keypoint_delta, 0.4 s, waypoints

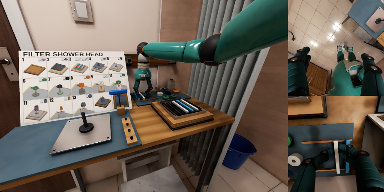R -7 215 551, -3 100 0, -95 -3 -32, 12, tips 0 -15 146, 12 14 147, -12 14 147. L -298 -138 -91, 0 100 0, 62 0 78, 126, tips 0 75 145, 12 -74 147, -12 -74 147. Base. Head -52 22. Camera 251, 0 37 93, 100 0 0

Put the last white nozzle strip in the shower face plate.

R500503500494500498507500502t500505500i500495500m500495500 L500500500 B500500500
